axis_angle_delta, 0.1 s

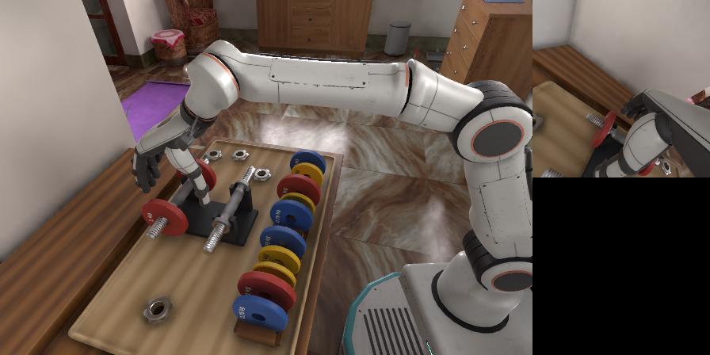R 754 -112 153, 1 1 -100, 95 -31 0, 126, tips 31 -6 177, 30 141 177, 6 142 178, -18 143 173, -39 147 146. Base. Camera 543 379 596, 2 -76 -65, -100 1 -4

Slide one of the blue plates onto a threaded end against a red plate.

position: -4.8 -0.2 0.3; rotation: 0.26 0.96 0.12 0.3; gripper: 12.5; thumb: 0.0 0.1 0.0; index: 0.1 -0.4 0.1; middle: 0.0 0.0 0.0; ring: 0.0 0.0 0.0; little: 0.0 0.0 0.0
base: 0.0 0.0 0.0
